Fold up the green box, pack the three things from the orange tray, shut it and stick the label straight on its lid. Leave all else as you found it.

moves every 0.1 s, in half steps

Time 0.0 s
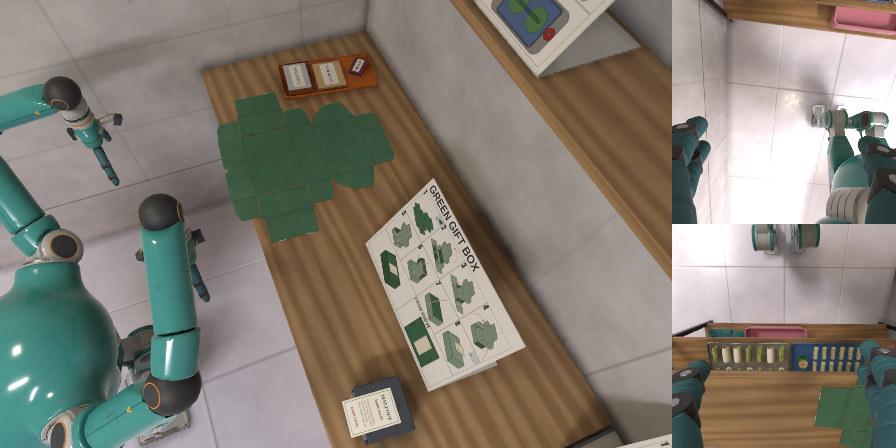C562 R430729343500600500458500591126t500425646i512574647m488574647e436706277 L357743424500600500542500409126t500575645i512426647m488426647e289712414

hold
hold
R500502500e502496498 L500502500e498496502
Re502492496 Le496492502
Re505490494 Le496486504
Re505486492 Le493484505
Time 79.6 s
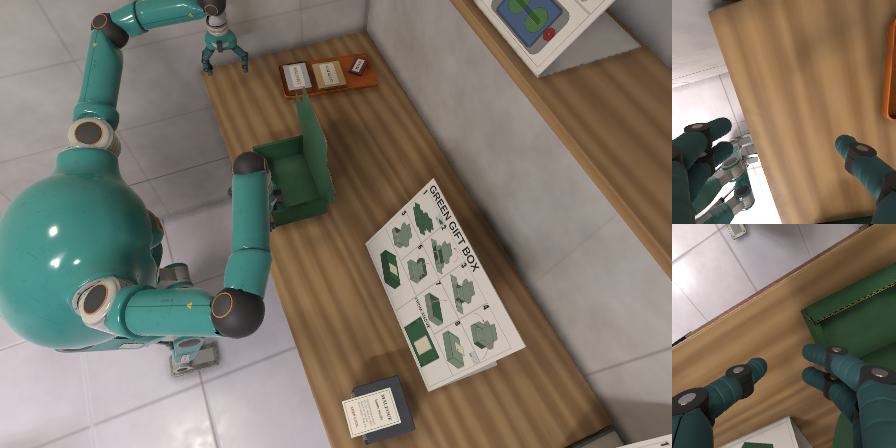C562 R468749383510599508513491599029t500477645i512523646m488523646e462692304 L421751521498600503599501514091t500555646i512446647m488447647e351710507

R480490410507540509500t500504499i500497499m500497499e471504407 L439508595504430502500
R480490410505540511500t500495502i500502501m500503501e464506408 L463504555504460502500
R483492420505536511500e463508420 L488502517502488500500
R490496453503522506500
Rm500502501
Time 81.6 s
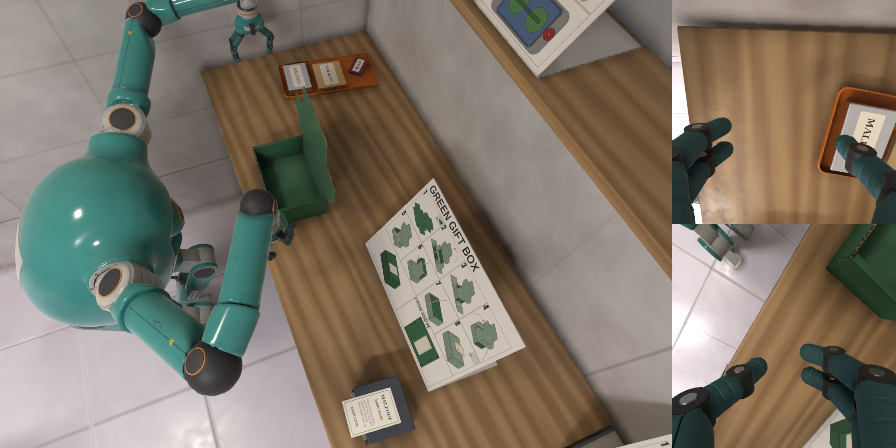C562 R474746363507599510556487582029t500477645i512522646m488523647e455694283 L446751539497600504594502534091t500555646i512446647m488447647e372710519

B545524453
B536520461
B524513474
B510506488
hold
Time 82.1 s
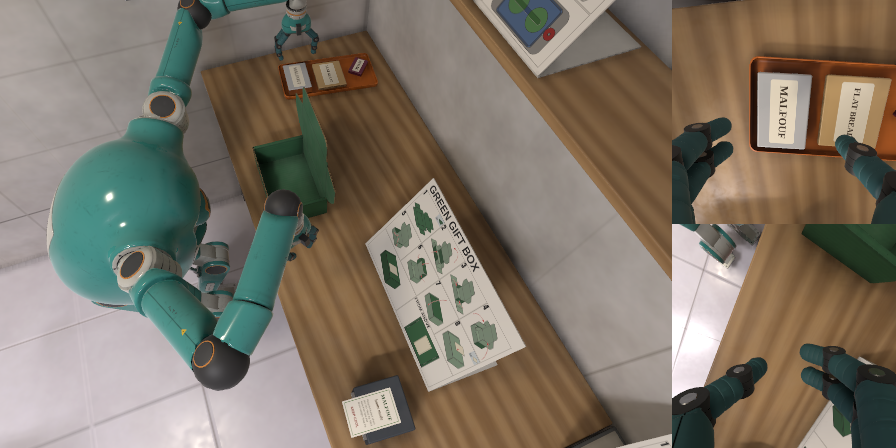C562 R485746362508599510564488576029t500477645i512522646m488523647e457694285 L476752540497600505597502523091t500555646i512446647m488447647e405710529

R494498495
hold
hold
hold
hold
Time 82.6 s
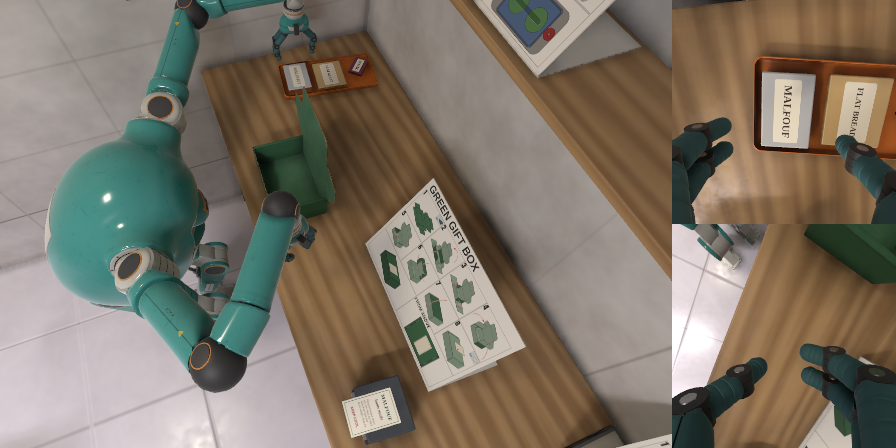C562 R484746361508599510564488576029t500477645i512522646m488523647e457694285 L474751540497600505597502524091t500555646i512446647m488447647e404710529

hold
L502536502
L502572502
L500584502
L500580502
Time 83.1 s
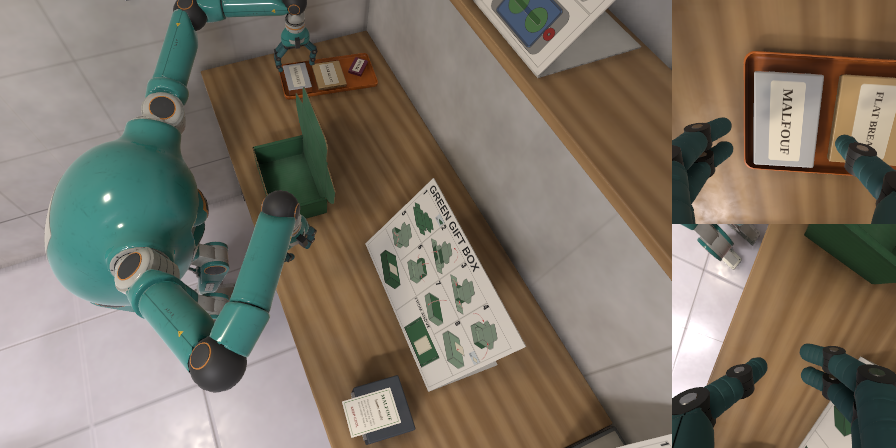C562 R484746361508599510564487576029t500477645i512522646m488523647e457694285 L474766540497600505597502524091t500555646i512446647m488447647e403711530

L500566500
L500550500
L500534500
L502522500
L500512500
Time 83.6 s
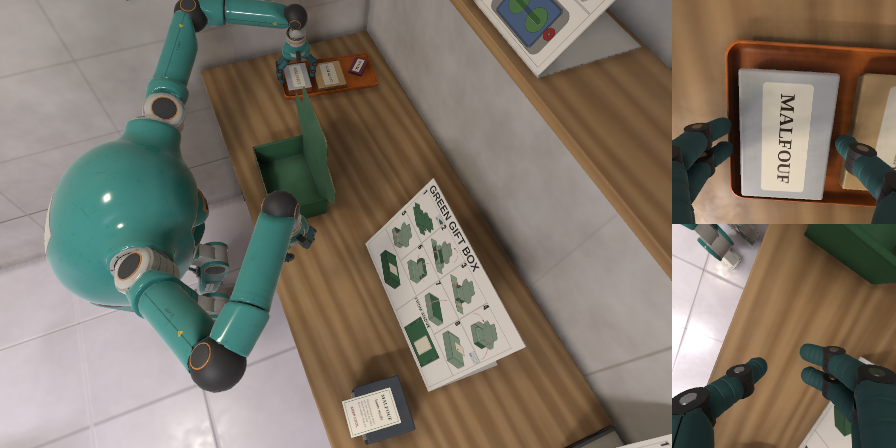C562 R484746361508599510564487576029t500477645i512522646m488523647e457694285 L475776540497600505597502524091t500555646i512446647m488447647e402713530

L500504500
hold
Lt500494500i500503500m500504500
Lt500493500i500504500
Lt500495500m500505500
Li500504500m500505500
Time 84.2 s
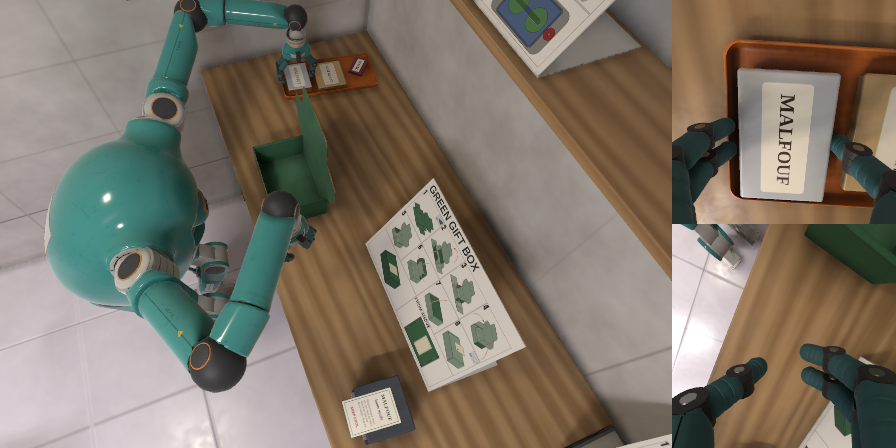C562 R484746361508599510564487576029t500477645i512522646m488523647e457694285 L475777540497600505597502524082t500549646i512450647m488451647e402713530

Lt500504500i500504500m500505500
Li500504500m500505500
Li500504500m500505500
Li500504500m500500499
Li500505500m500499500
Li500505500
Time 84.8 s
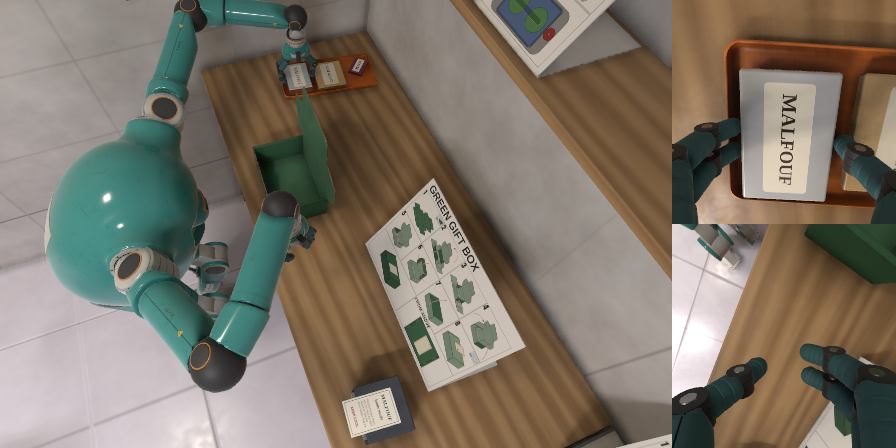C562 R484746361508599510564487576029t500477645i512522646m488523647e457694285 L475777540497600505597502524081t500553646i512456647m488454646e402713530

Lt500496500i500501500m500501501
Lt500492500i500503500m500506500
Lt500485499i500507499m500511499
Lt500481499i500513499m500514499
Li500514499
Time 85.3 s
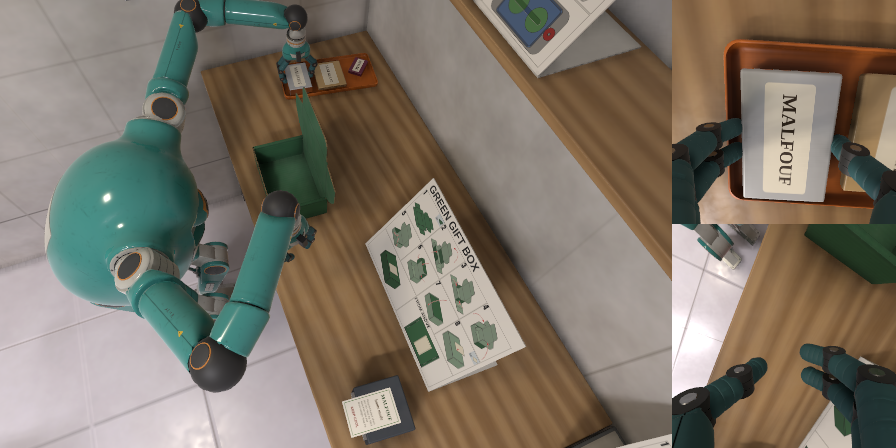C562 R484746361508599510564488576029t500477645i512522646m488523647e457694285 L475777540497600505597502524073t500548646i512458647m488458647e402713530

L500492500t500481498i500516498m500515498
L500482500
L500462500
L500442500
L500424500
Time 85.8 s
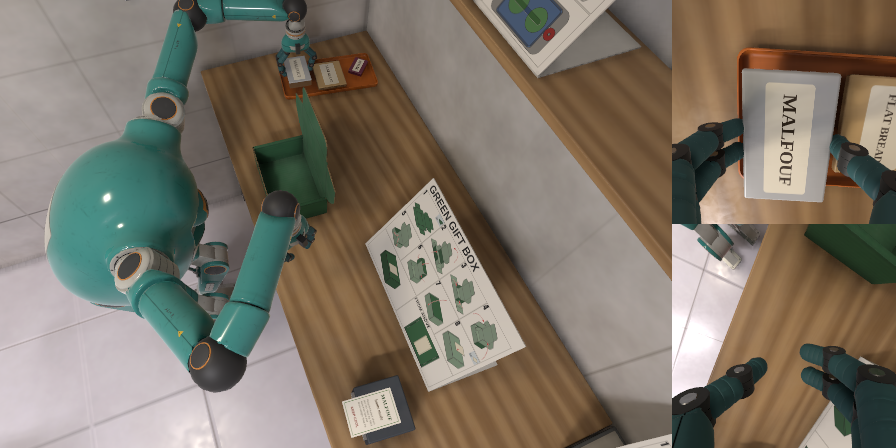C562 R484746361508599510564488576029t500477645i512522646m488523647e457694285 L475767540497600505597502524071t500547645i512459647m488459646e402712530

L500412500
L500420498
L500434498
L500462500
hold
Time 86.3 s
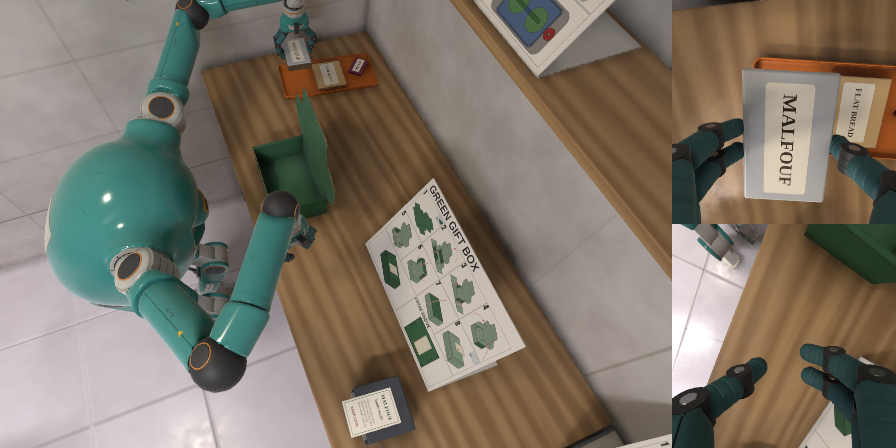C562 R484746361508599510564488576029t500477645i512522646m488523647e457694285 L475750540497600505597502524071t500547645i512459647m488459646e404710529

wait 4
L500500500
hold
hold
hold
L503504444504500500500
L506512390508500499500
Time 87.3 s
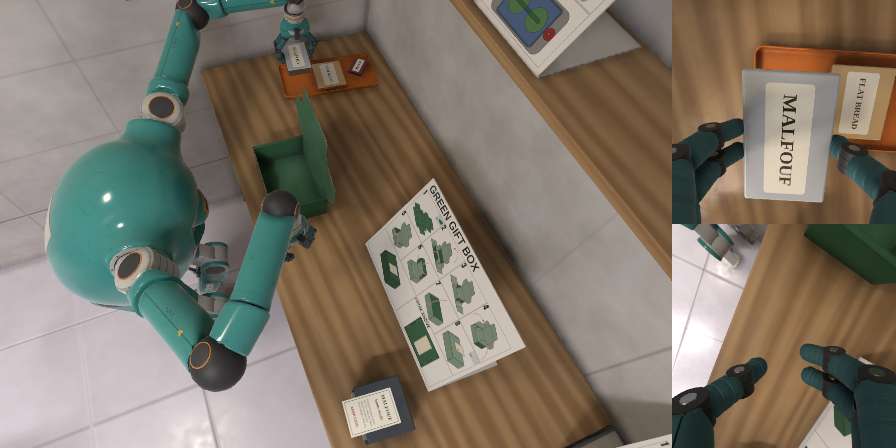C562 R484746362508599510564488576029t500477645i512522646m488523647e457694285 L475752532497600507597501524071t500547645i512459647m488459646e404710529

L506514368510500499500
L500512369510504501500e529496493
L480504388504524502500e511490495
L459494406496546502500
L438488428492562503500
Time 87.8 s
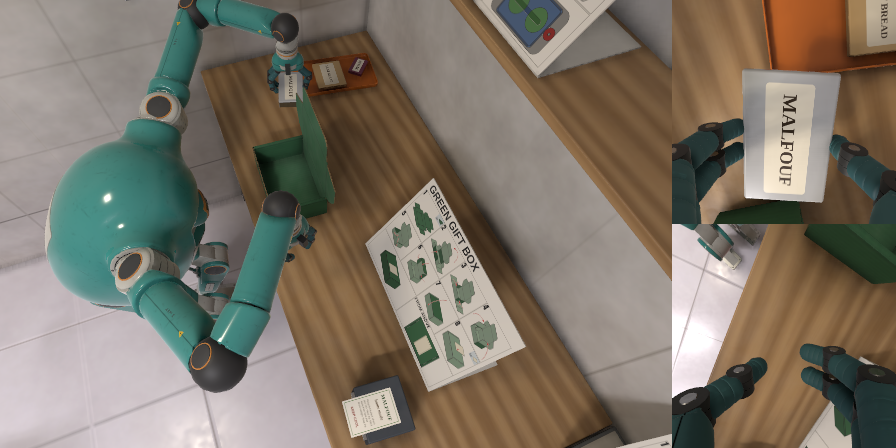C562 R484746361508599510564488576029t500477645i512522646m488523647e457694285 L470753502499599512600501500071t500547645i512459647m488459646e406709528

L427484441490574503500
L424482449489576505500
L425482447489576505500
L431484443487578505500
L446486437490574503500
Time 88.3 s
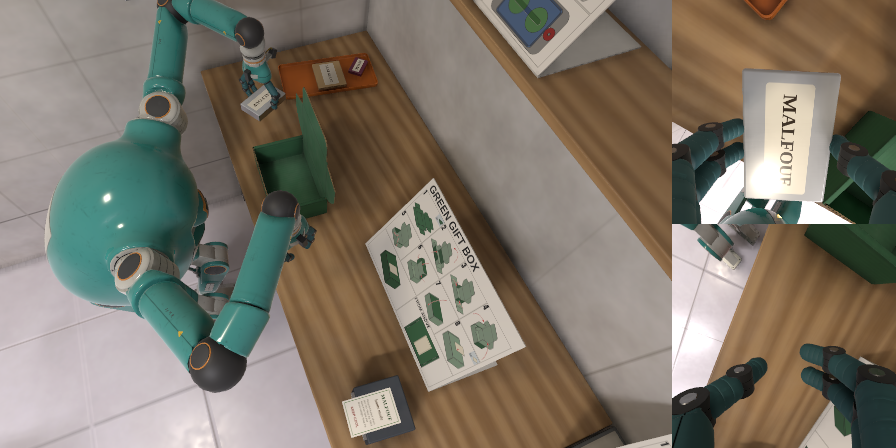C562 R484746361508599510564487576029t500477645i512522646m488523647e457694285 L450749486501600503575501434071t500547645i512459647m488459646e393707529

L484490414496558500500
L522498390502542496500
L549502380507530493500e654492466
L559504381507526491500
L559504381507524491500
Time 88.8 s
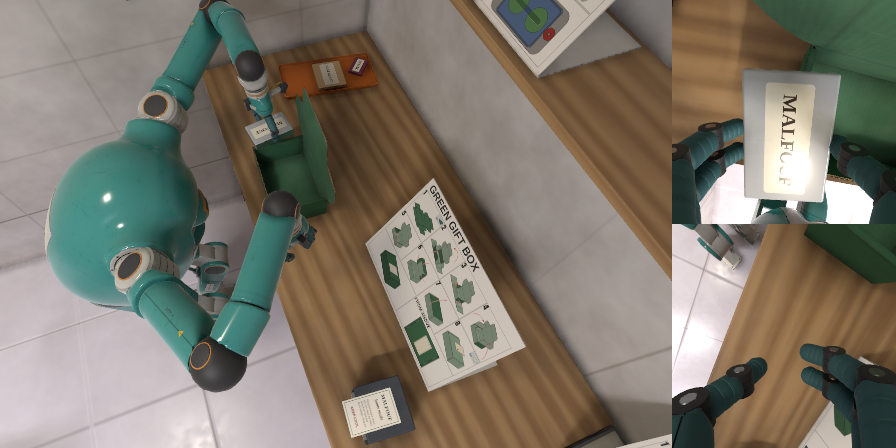C562 R484746361508599510564488576029t500477645i512522646m488523647e457693285 L460749456508600506548502412071t500547645i512459647m488459646e423705522

L559506385505522490500
L559506383505524490500e618494403
L554510393507522491500e595494404
L534530435503512494500e555512445
L512554479500504498500e521524486
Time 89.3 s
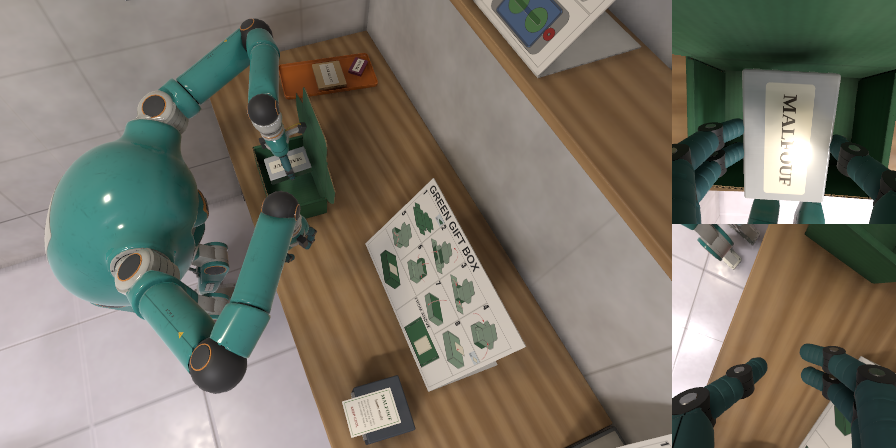C562 R484746361508599510564487576029t500477645i512522646m488523647e457694285 L473755432515598509533504406071t500547645i512459647m488459646e452706500

L500566502
L500566504
L500566500
L500562500
L500546500
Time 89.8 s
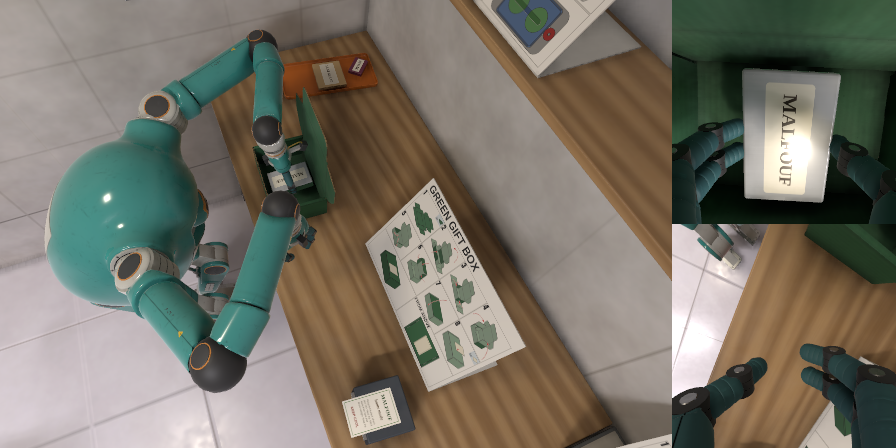C562 R484746361508599510564488576029t500477645i512522646m488523647e457694285 L473773432515598509533504406071t500547645i512459647m488459646e454715501

L498532502
L500522500
L500516500
L500508500
hold
hold
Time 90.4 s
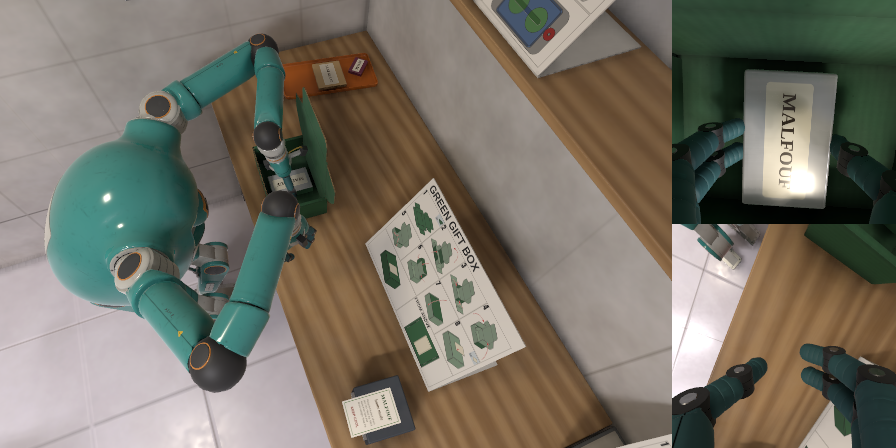C562 R484746361508599510564487576029t500477645i512522646m488523647e457694285 L473777432515598508533503406071t500547645i512459647m488459646e455719501

Lt500491500i500508499m500507500
L500500500t500501500i500500501m500500501
L500486500t500502500i500498500m500499500
L500468500t500502500i500497500m500498500
L500440500t500503500i500497499m500497499
L500418500t500507500i500491500m500490500e488450501
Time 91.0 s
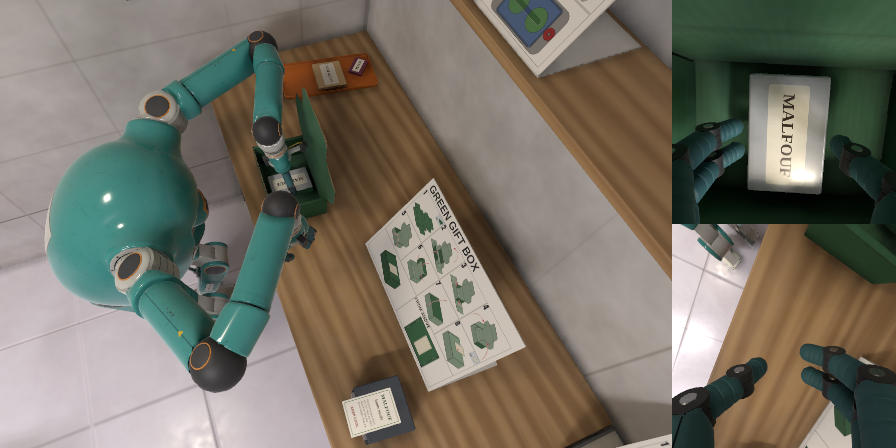C562 R484746361508599510564488576029t500477645i512522646m488523647e457694285 L473770432515598509533503406076t500550645i512456647m488457646e454715501

L500410500t500508500i500489500m500488500
L495416508500498500500t500499500i500496500m500496500
L475446548496488504500t500505500i500492500m500492500
L453474592493478507500t500510500i500488500m500489500
L443486613493474509500t500510500
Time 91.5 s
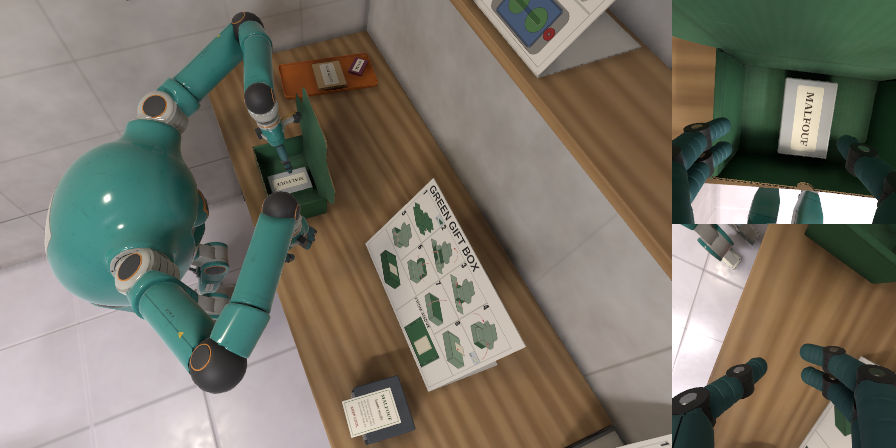C562 R484746361508599510564487576029t500477645i512522646m488523647e457694285 L467753442513599507540501409098t500558646i512443647m488443647e443706510

L441488615493472509500t500507500m500493500e371496588
L441488613493472509500
L443488611493472509500t500501500
L447490618493470511500
L459492615495466510500
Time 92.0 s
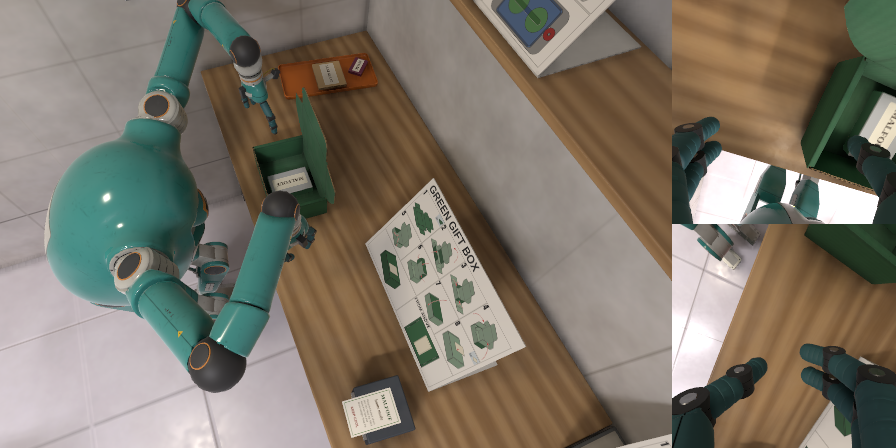C562 R484746361508599510564487576029t500477645i512522646m488523647e457693285 L451749473503600502563499423112t500565645i512436647m488436647e403706528

L495500596500450504500
L537508576506436501500
L566514564510428499500
L577518555512426497500
L583518554512424497500
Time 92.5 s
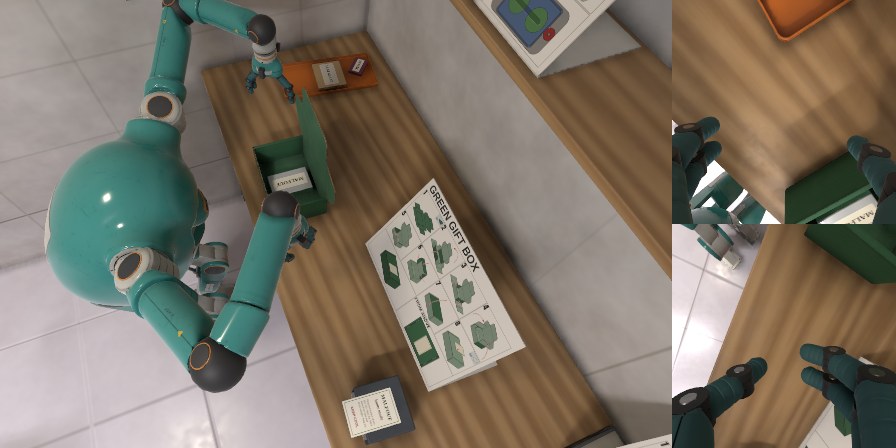C562 R484746361508599510564487576029t500477645i512522646m488523647e457693285 L460751495500600506596502472112t500565645i512436647m488436647e398707529

L583516556513428495500
L582512566513436495500e561508490
L581508576510448497500e559508487
L578498588508470499500
L573496599
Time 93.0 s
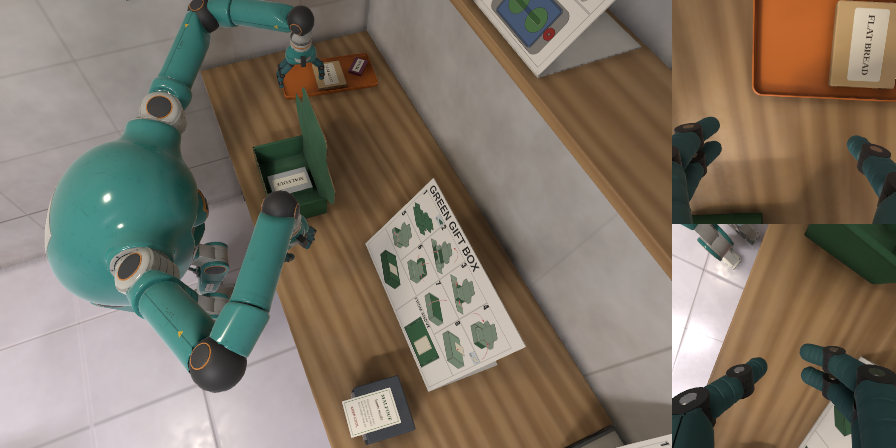C562 R484746361508599510564487576029t500477645i512522646m488523647e457694285 L482754515495599513597501523112t500565645i512436647m488436647e414711527

L573492603504500502500
L569490601
L564490590504500500500
L555492577506500501500
L546492565
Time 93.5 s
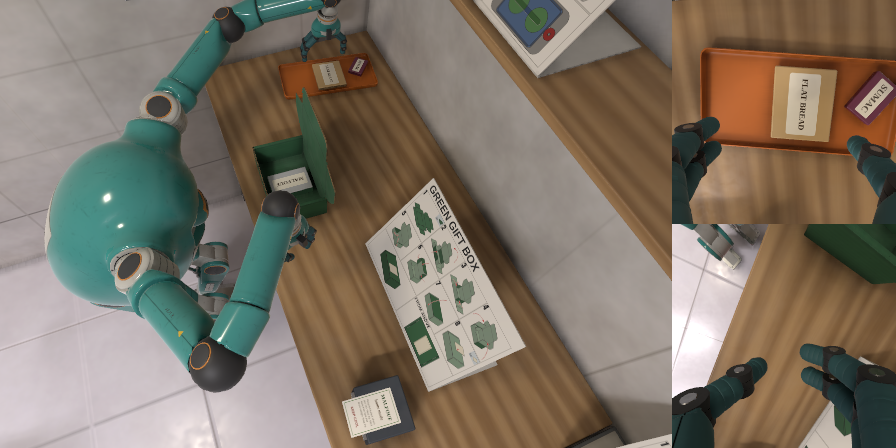C562 R484746361508599510564487576029t500477645i512522646m488523647e457694285 L499752542493599514597503525112t500565645i512436647m488436647e432713520

L529494537504502500500
hold
hold
hold
hold
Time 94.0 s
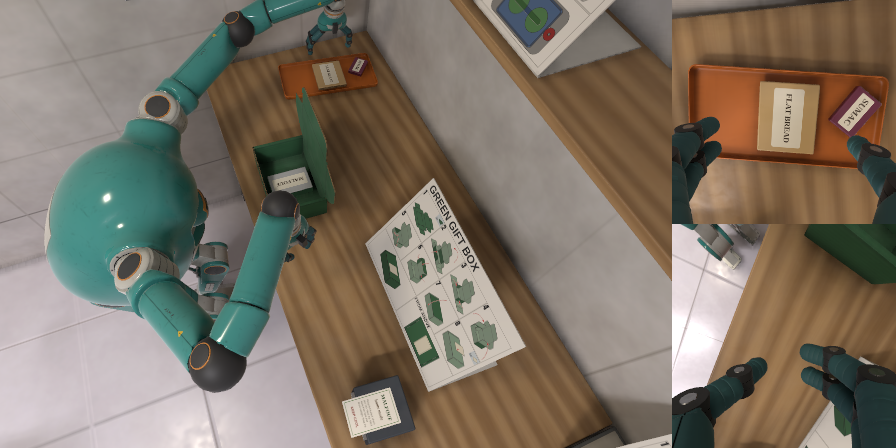C562 R484746361508599510564487576029t500477645i512522646m488523647e457694285 L502751547493598516597503524112t500565645i512436647m488436647e437713516

hold
hold
hold
L505542494i500501500
L505586488
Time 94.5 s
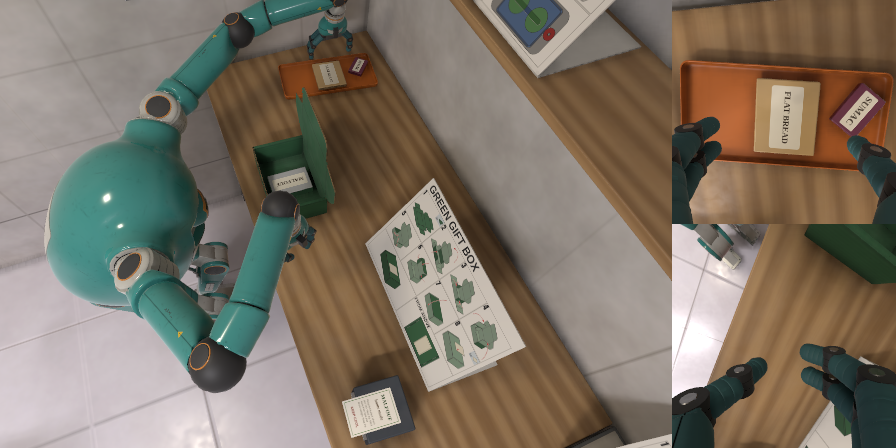C562 R484746361508599510564487576029t500477645i512522646m488523647e457694285 L503757546493598516597503524112t500565645i512436647m488436647e437715517

L503602490500502500500
L503596492
L502574496
L500552498
L500534500
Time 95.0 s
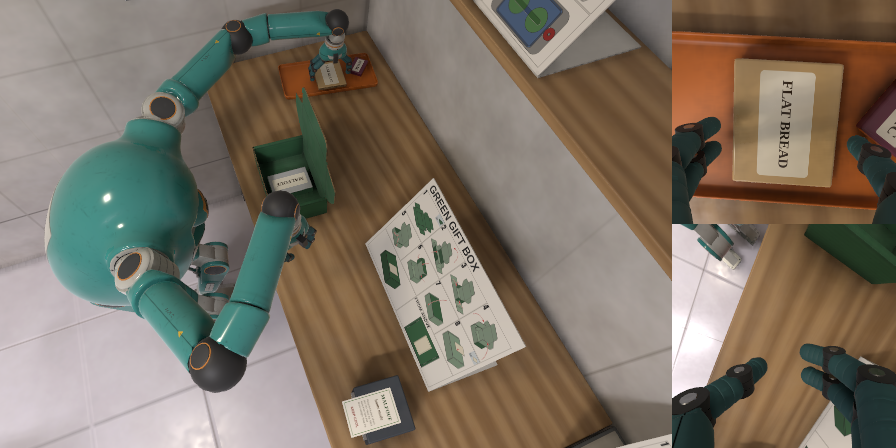C562 R484746361508599510564487576029t500477645i512522646m488523647e457694285 L503777544493598516597503523112t500565645i512437647m488436647e434723521

L500522500
L500512500
hold
hold
Lt500496500i500503500m500504500
Lt500495500i500504500m500505500
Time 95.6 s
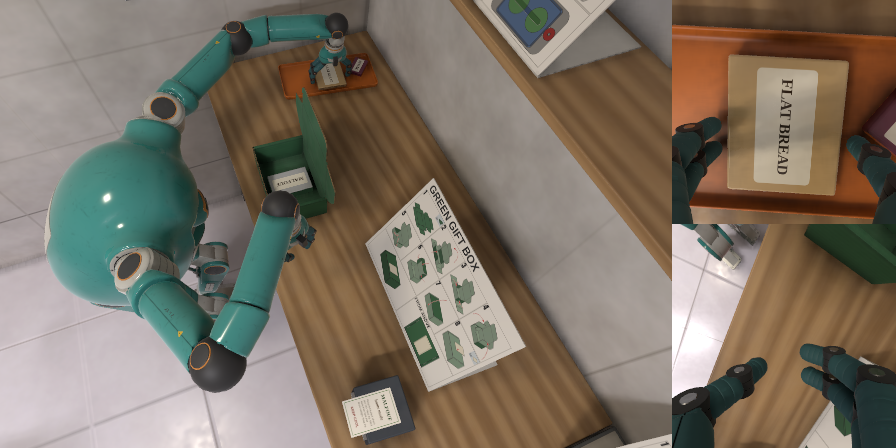C562 R484746361508599510564487576029t500477645i512522646m488523647e457694285 L503780544494598516597502523109t500564645i512438647m488438647e434724521

Lt500495500m500505500
Lt500496500i500504499m500505500
Lt500497500i500504499m500505500
Lt500497500i500504500m500505500
Lt500496500i500506500m500505500
Lt500496500i500506500m500501500
Lt500500501i500501500m500501500
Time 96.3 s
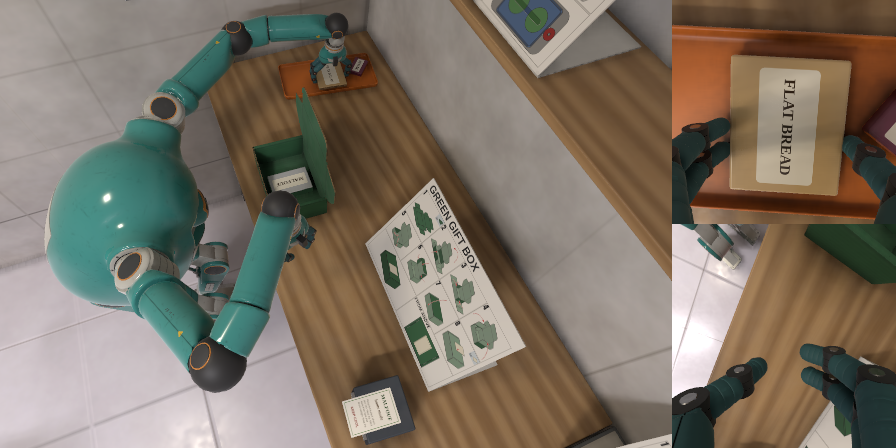C562 R484746361508599510564487576029t500477645i512522646m488523647e457694285 L503780544494598516597502523098t500560645i512445646m488445646e434724521

Lt500493502i500504501m500506501
Lt500486502i500509501m500511501
Lt500480501i500514501m500515501
hold
L500494500t500480500i500515500m500515500
L500484500
L500462500m500515500e502478496
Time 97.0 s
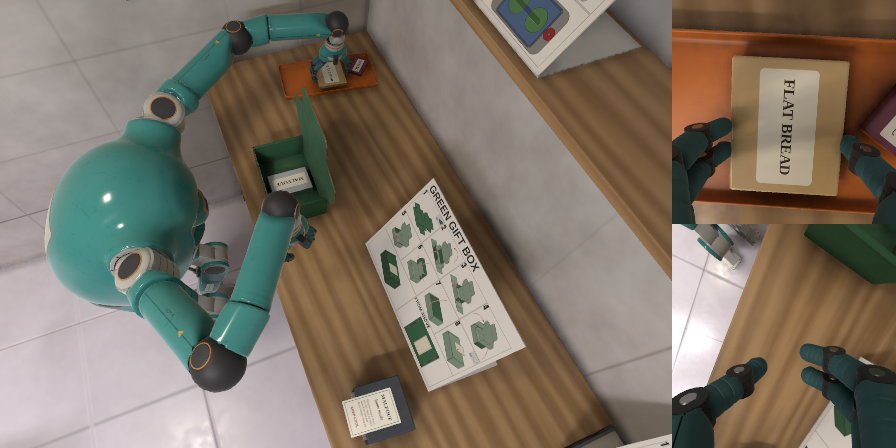C562 R484746361508599510564488576029t500477645i512522646m488523647e457694285 L503777545493598516597503523093t500557646i512447647m488447647e434724521

L500442500
L500426498
L500416498
L500406500
L500412500
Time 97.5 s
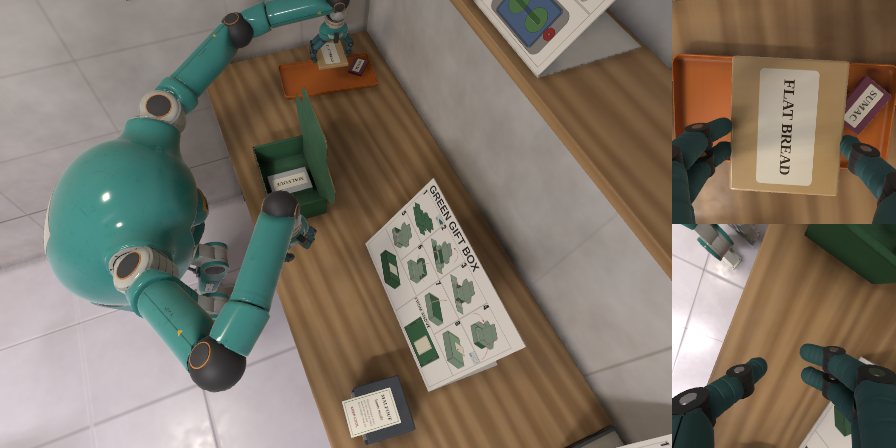C562 R484746361508599510564488576029t500477645i512522646m488523647e457693285 L503755544494598516597502523093t500557646i512447647m488447647e436715518

L500446500
hold
hold
hold
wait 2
L498500500
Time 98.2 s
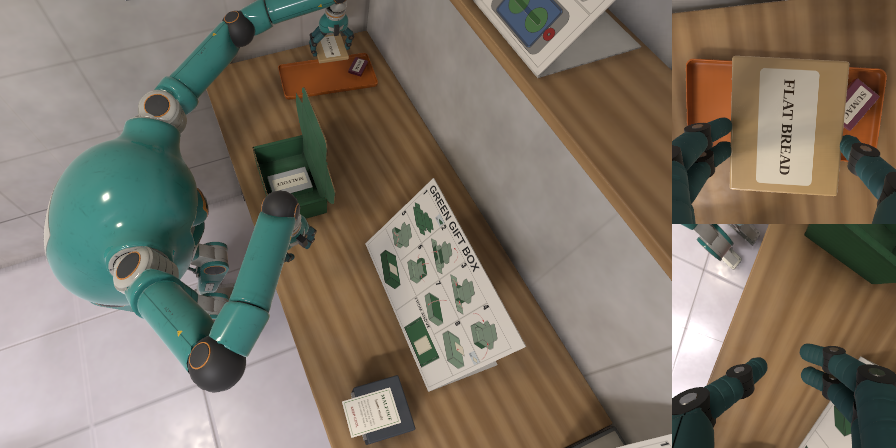C562 R484746361508599510564487576029t500477645i512522646m488523647e456693285 L503751544494598516597503523093t500557646i512447647m488447647e438713516

hold
hold
hold
L481502470
L457506440498500498500
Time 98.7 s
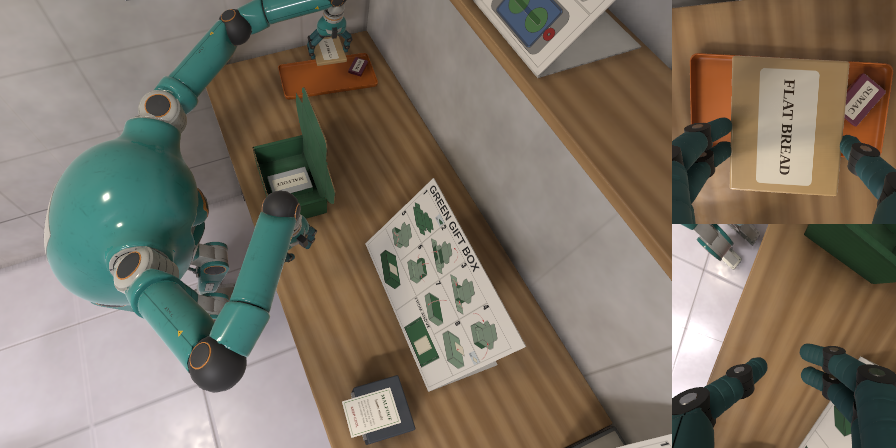C562 R484746361508599510564488576029t500477645i512522646m488523647e456693285 L500751540494598516597502523093t500557646i512447647m488447647e435713518

L445508425
L436510412496500498500
L431510401496500498500
L425508397496500498500
L423506398494504497500
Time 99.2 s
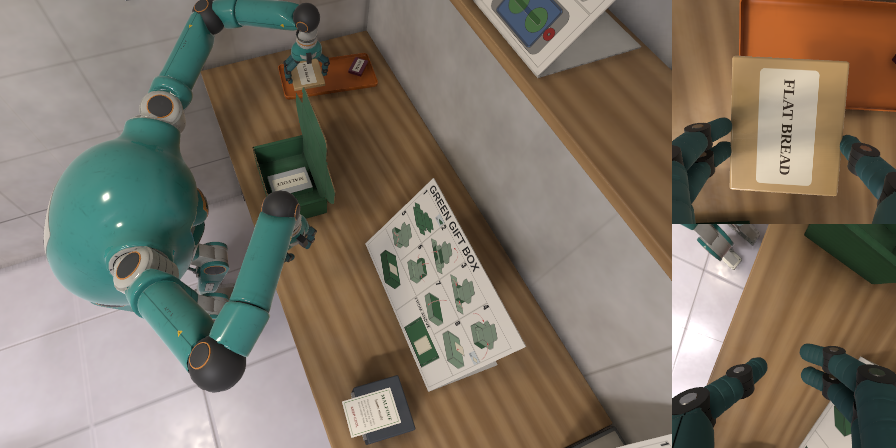C562 R484746361508599510564487576029t500477645i512522646m488523647e456693285 L482754514497599515597500522093t500557646i512447647m488447647e416712527

L420500412492526501500
L421494424490552503500
L422488436489566505500
L423484445489572505500
L425484447489576505500
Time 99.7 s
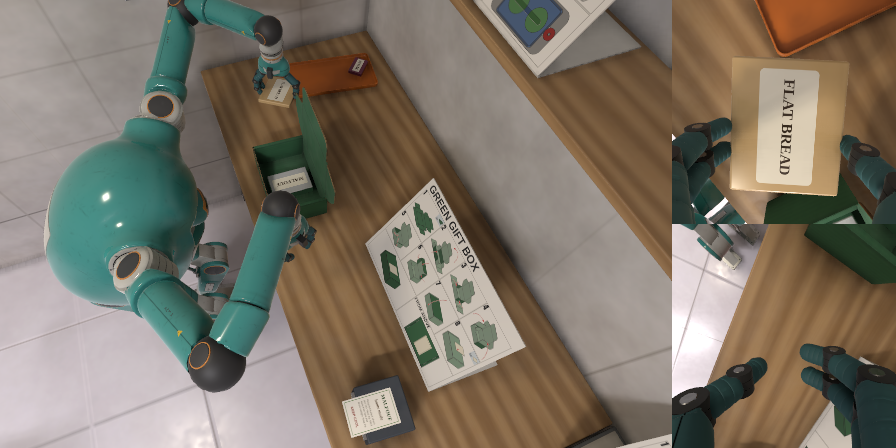C562 R484746361508599510564488576029t500477645i512522646m488523647e456693285 L461751495501600508595501469093t500557646i512447647m488447647e400707529

L427484445489576505500e452496501
L433484442489576507500
L448486433489574505500
L486492410496558500500
L522500390503538494500e618498485
